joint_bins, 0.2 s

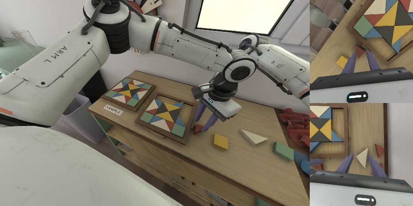R joints 89 4 -79 40 -86 83 -45, 626 1 65, 5 32 -95, 99 -16 0, 63. L joints 109 4 -109 85 111 -75 36, 442 -30 47, 0 0 -100, 62 78 0, 41. Torso joints 295. Base. Head 27 46. Camera 142 36 425, 62 31 -72, 45 -89 0

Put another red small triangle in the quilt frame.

128 128 128 128 128 128 128 125 126 128 127 129 126 130 129 81 128 128 128 128 128 128
